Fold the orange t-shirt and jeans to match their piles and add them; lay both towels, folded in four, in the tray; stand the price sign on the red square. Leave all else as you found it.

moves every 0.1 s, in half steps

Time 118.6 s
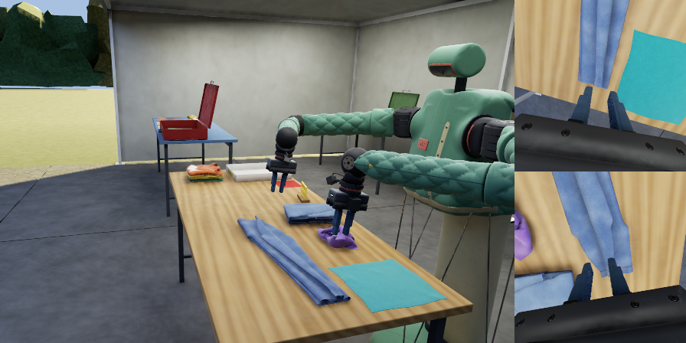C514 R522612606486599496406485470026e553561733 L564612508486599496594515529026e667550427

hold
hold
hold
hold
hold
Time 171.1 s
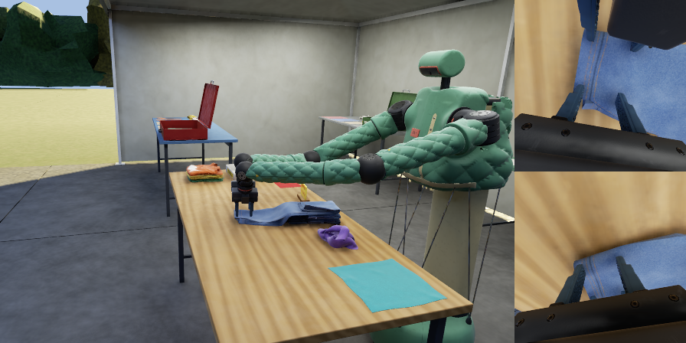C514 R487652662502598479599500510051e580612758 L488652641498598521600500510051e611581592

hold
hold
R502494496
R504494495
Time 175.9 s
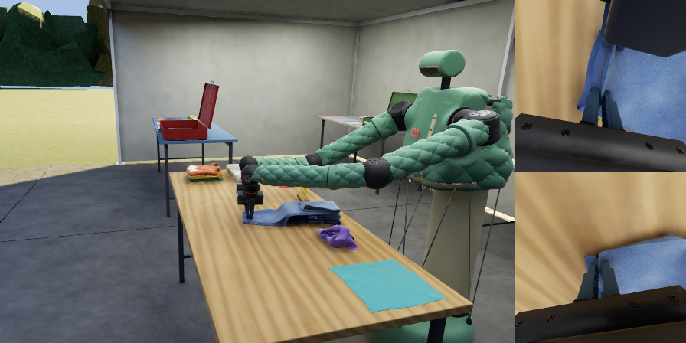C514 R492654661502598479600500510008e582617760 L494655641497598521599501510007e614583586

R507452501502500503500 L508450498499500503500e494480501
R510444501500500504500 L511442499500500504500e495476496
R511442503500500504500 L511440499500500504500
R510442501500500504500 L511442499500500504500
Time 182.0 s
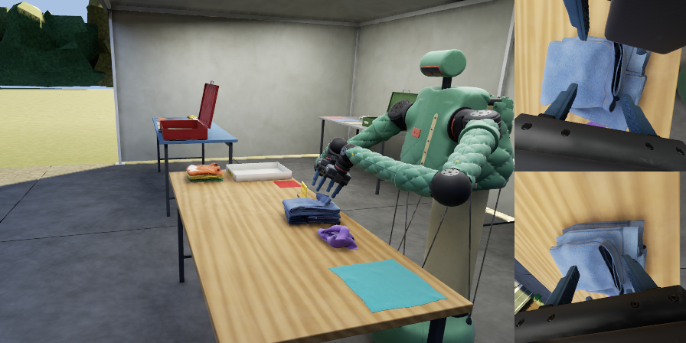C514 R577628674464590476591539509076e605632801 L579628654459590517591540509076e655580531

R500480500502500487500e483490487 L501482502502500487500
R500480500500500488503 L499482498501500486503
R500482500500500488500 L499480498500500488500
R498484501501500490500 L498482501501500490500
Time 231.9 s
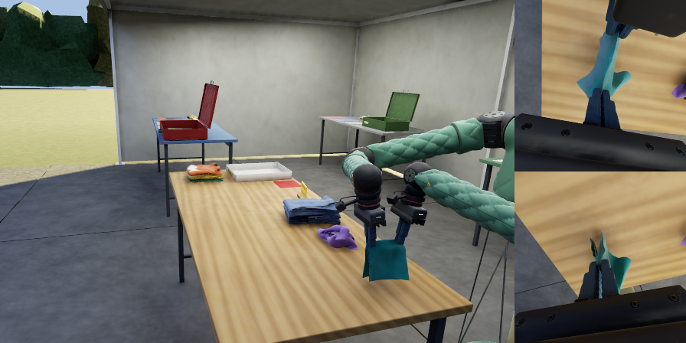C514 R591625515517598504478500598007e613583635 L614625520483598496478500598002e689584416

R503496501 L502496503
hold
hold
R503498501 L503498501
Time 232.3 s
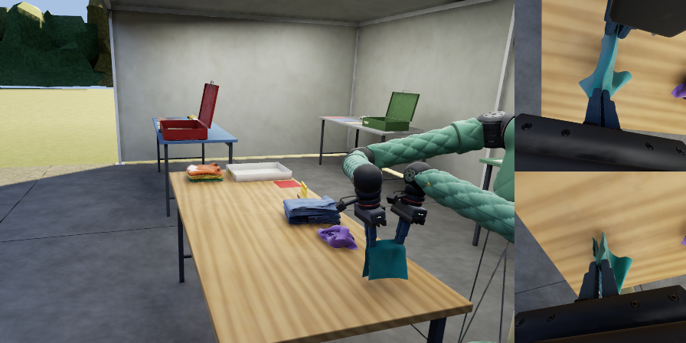C514 R591624515517598504478500598007e613583635 L614624520483598496478500598002e689584416

hold
hold
hold
hold
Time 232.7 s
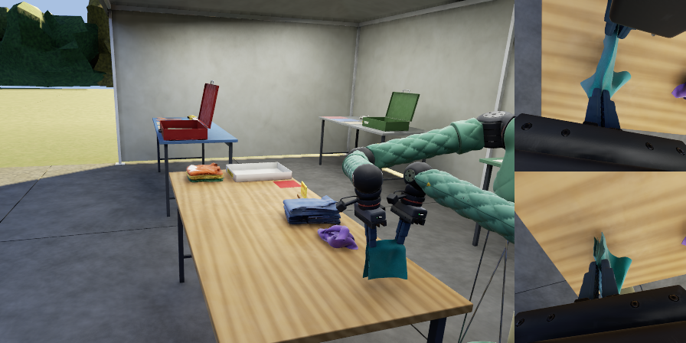C514 R591625515517598504478500598007e613583635 L614624520483598496478500598002e689584416

hold
hold
hold
hold
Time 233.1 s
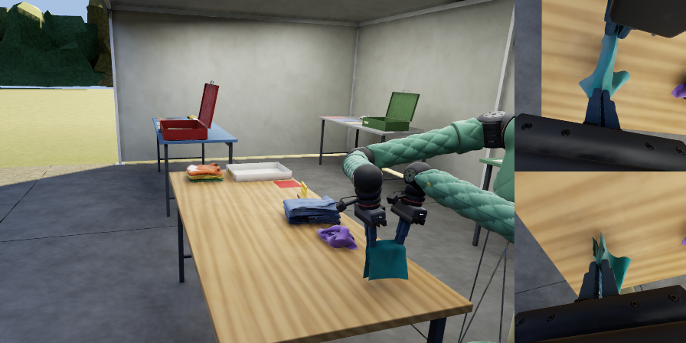C514 R591625515517598504478500598007e613583635 L614624520483598496478500598002e689584416

hold
hold
hold
hold
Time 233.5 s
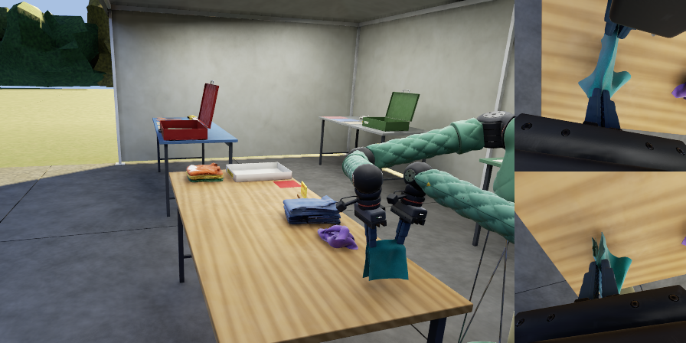C514 R591625515517598504478500598007e613583635 L614624520483598496478500598002e689584416

hold
hold
hold
hold
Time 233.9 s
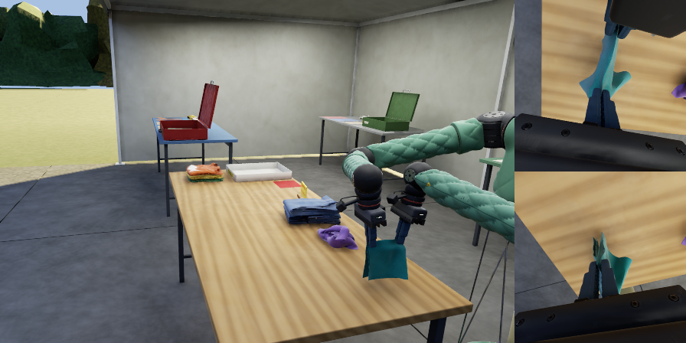C514 R591625515517598504478500598007e613583635 L614624520483598496478500598002e689584416

hold
hold
hold
hold
hold
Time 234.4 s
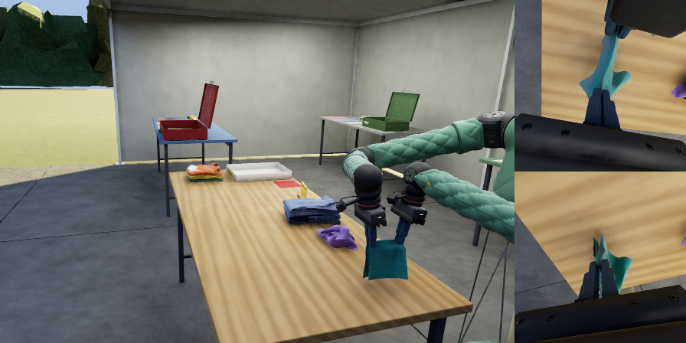C514 R591625515517598504478500598007e613583635 L614624520483598496478500598002e689584416

hold
hold
R498490504500506500500 L499490498500506500500
R493482504500512500500 L494482494498512501500
R489472504498518501500 L490472487498520501500
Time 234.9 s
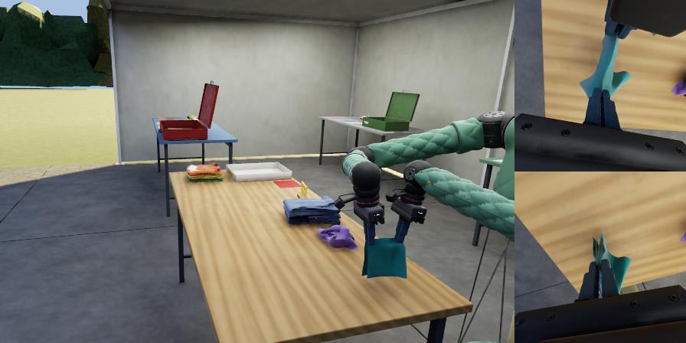C514 R590623515517598503482500598007e613582635 L613623519483598497482500598002e689583415

R485466506498524501500 L487466485497524499500
R483464507498526501500 L486464483497526499500
R485466506498526501500 L485468486498526501500
R485468506498526501500 L484468484498526501500
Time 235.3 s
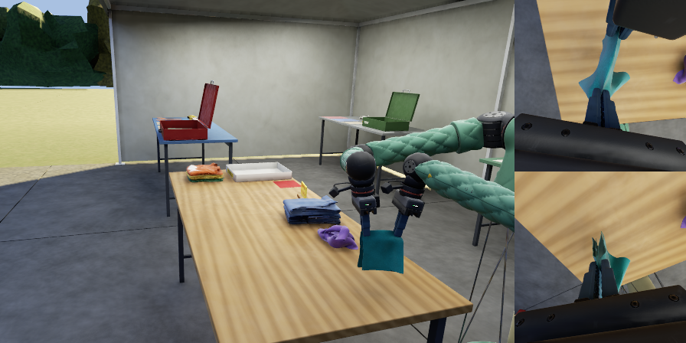C514 R586615517517599498504501600006e612580637 L609615515482598499504502600002e690577413

R484468504498528501500 L484468484498528501500
R484470504497528499500 L482470485500526500500
R487472505499526498500 L482472485499526498500e496480498
R487476505500526500500 L480476486497526499500
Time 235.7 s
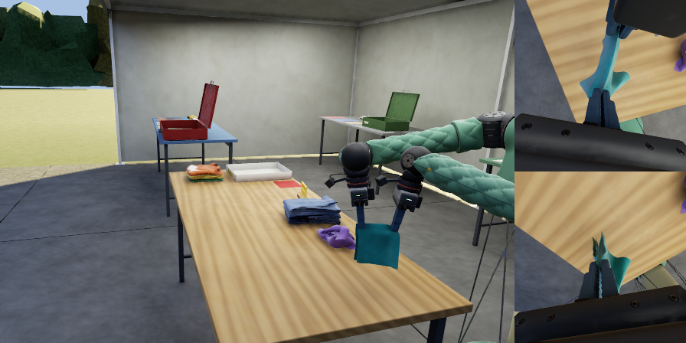C514 R582610517516598494524502597006e612578639 L605610511483598502524503597002e690573411

R487478505498528501500 L480478486498528501500
R487480505498526501500 L480480486498528501500
R488482502498526501500 L479480487498526501500
R489486501498526501500 L480484488499526503500
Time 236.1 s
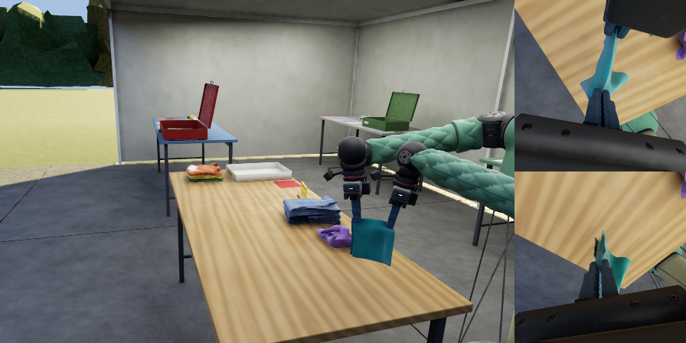C514 R579606518514598489543504590006e612577641 L600606508483598504544504590002e690569410

R489486501498526501500 L479486487499526503500
R489486501499526503500 L479486487497526502500
R488484502499526503500 L477486488497526502500
R489486504497526502500 L477486488498526501500
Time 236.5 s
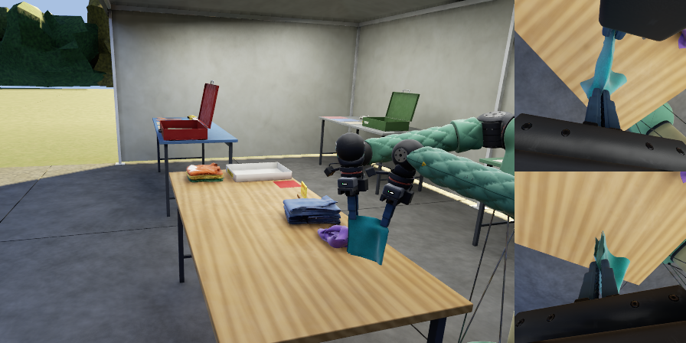C514 R576604518510599486560505580006e612577642 L594604505483598506561506579002e690567410

R490486503497528502500 L477486488499526503500
R489488501499528503500 L475486489499526503500
R489488501499526503500 L475488489499526503500
R489488501498526501490 L474488487498526501500e487490510
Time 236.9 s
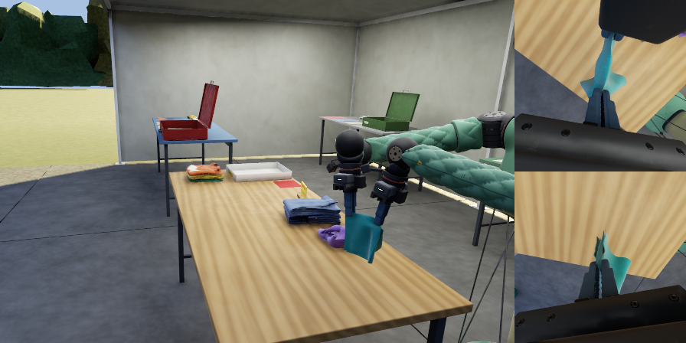C514 R573602518505598483575507565006e612576643 L589602502483598510575507566002e689566410

R490490503498526501500 L474490487497528502500
R490490503498526501500 L474490487498526504500
R491490500499528503500 L473490488499526503500
R490492499499528503500 L473490488498526501500
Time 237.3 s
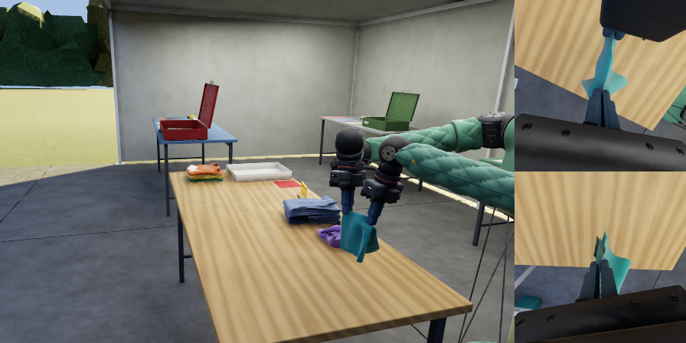C514 R571600518501598482587508549005e612576644 L582600499484598512587509549002e688564411

R491492500498526501500 L473492488498526501500
R492494502498524501500 L474494490499524503500
R496494500499520503500 L477496492499520503500
R497496499499516503500 L484496495498516501500
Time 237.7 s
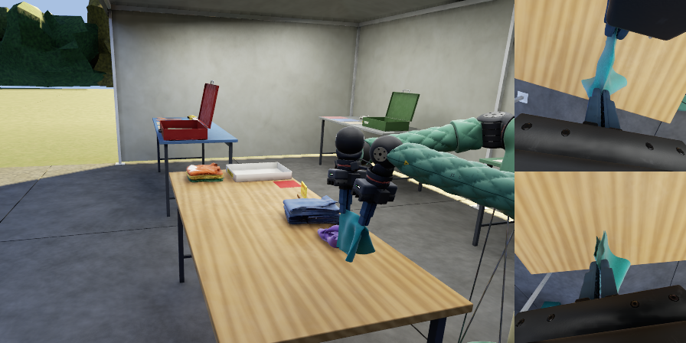C514 R569600518497598481594510534005e612576644 L576600496485598514594510533002e685563413

R497496499498510501500 L491496496498510501500
R500496500498506501500 L496496498
hold
hold
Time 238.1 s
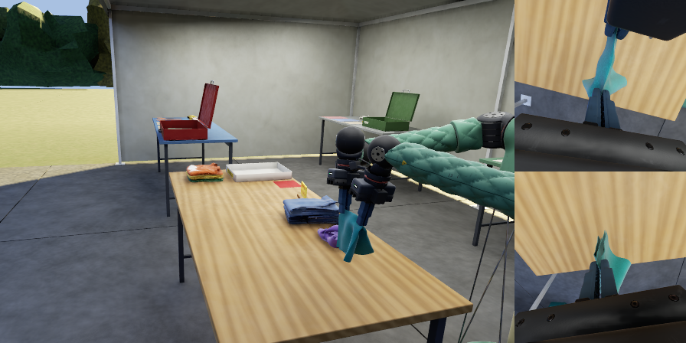C514 R568599518495598481595511530005e612577644 L575599496485598514595510530002e685563414

hold
hold
B500499500
B500496500
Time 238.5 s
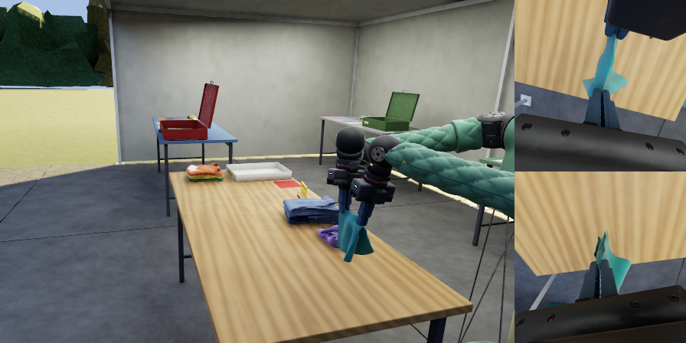C514 R568600518495598481595511530005e612577644 L575599496485598514595510531002e685563414

B500492500
B500489501
B500487501
R502498503 B500483500
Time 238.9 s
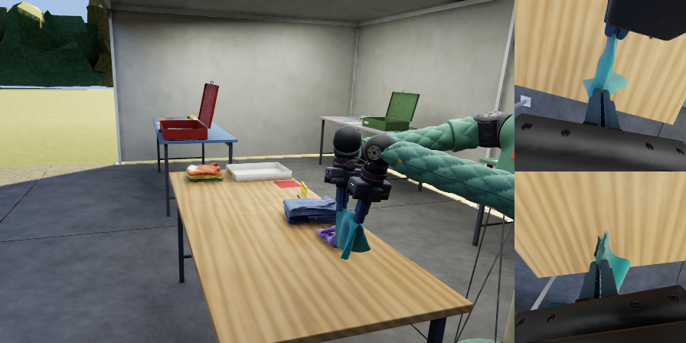C514 R567600523495598481595511530005e611577648 L574599501485598514595510531002e684563418

B500480500
B500477500
B500474500
B500471500
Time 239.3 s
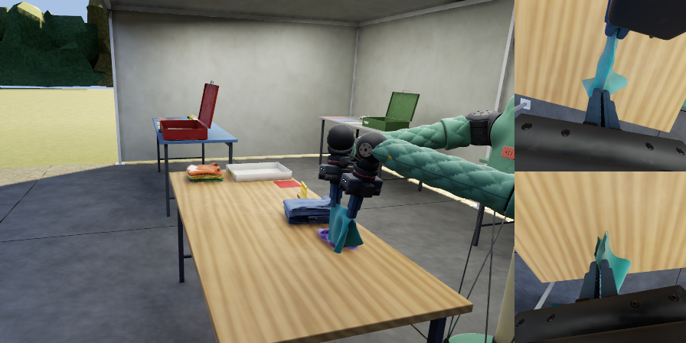C514 R563600533495598481595511530005e608577658 L571599511485598514595510531002e681563428

R502496503 B500469500
B500466500
B500463500
B500460500
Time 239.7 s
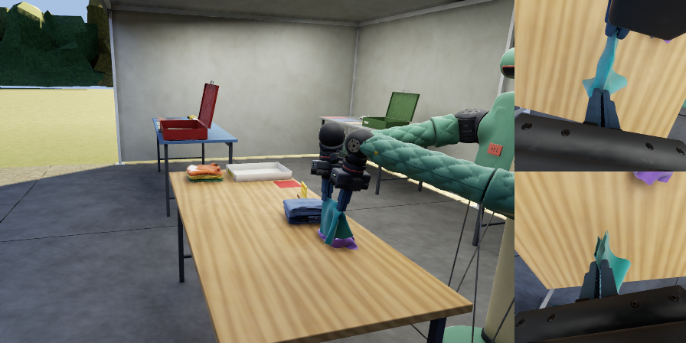C514 R559600547495598481595511530005e603577672 L566599525485598514595510531002e676563442

B500458500
B500454500
B500453500
B500449500
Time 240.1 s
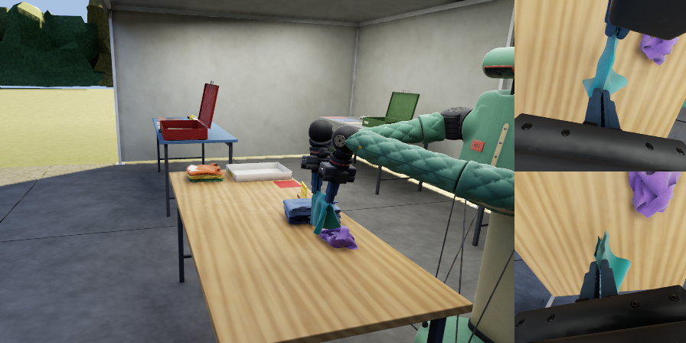C514 R553600567495598481595511530005e597577691 L560599545485598514595510531002e670563461

B500448500
B500446500
B500445501
B500444501
